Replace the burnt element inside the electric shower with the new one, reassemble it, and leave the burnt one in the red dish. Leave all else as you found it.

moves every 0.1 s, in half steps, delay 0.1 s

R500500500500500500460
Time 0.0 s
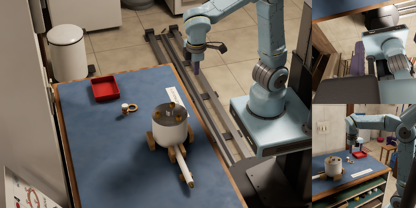C539 R529767622500600500474500597072e596709670

R492502494500518500460
R480506483500544500460
R468510472500568500463
R462512467500586500500
R459512465500594500500
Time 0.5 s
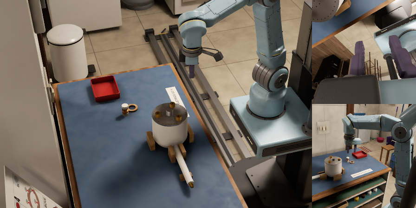C539 R523768617500600500521500598026e589711665

R455512463500598500500
R455514463499600502500
R457514464499600502500
R455512463498602499500
R454514462498602499500
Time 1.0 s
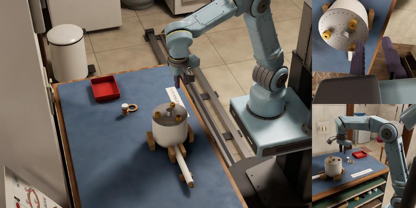C539 R511772607500600500592500540026e578716654

R454514462500602500500
R454514462500606500500
R454514462499604502500
R457512464499600502500
R462512467500588500500
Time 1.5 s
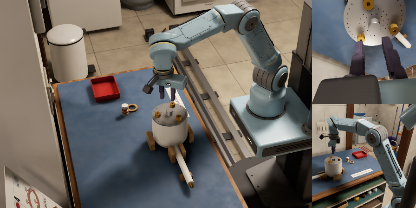C539 R499776596500600500585500447026e568725641

R469510475500568500500
R480506483499546502500
R493502493499520502500
hold
R499500502500500500500
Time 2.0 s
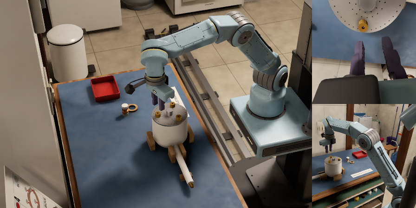C539 R494777592500600500560500420026e564730635

hold
hold
R498516506
R495532514
R495540516500498500500
R496540512
